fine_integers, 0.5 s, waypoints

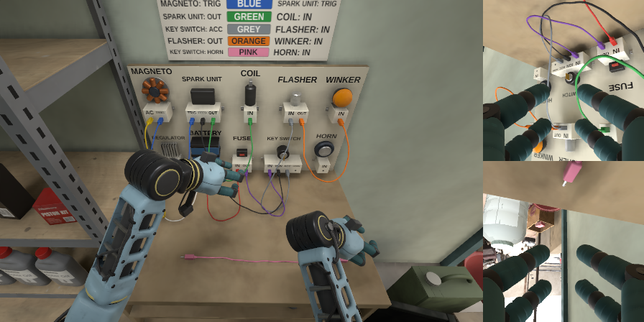R 437 -292 938, 27 -74 -61, 94 34 0, 23, tips 19 -20 131, 19 19 131, -19 19 131, -19 -20 131. L 534 27 1067, 60 -51 -62, 64 77 0, 23, tips 19 20 131, 19 -20 131, -19 -19 131, -19 19 131. Base. Head 0 41. Camera 137 0 1460, 75 0 -66, 0 -100 0
43694,-29161,93816,13256,19002,-6538,2284,1882,-1966,13123,1857,1938,13132,-1857,1888,13069,-1857,-1950,13096,53354,2710,106728,7719,21251,-3783,2328,1863,1952,13116,1857,-1996,13092,-1857,-1922,13118,-1857,1894,13089,0,0,0,9,7138

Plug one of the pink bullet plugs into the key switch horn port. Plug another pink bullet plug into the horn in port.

44498,-27287,90244,14468,18590,-6844,2322,1882,-2043,13102,1857,2017,13142,-1857,1915,13077,-1857,-1976,13104,50667,6575,101110,1506,22325,-789,2315,1861,2024,13123,1857,-1986,13085,-1857,-1890,13115,-1857,1925,13098,-7,-2,-4,26,7126
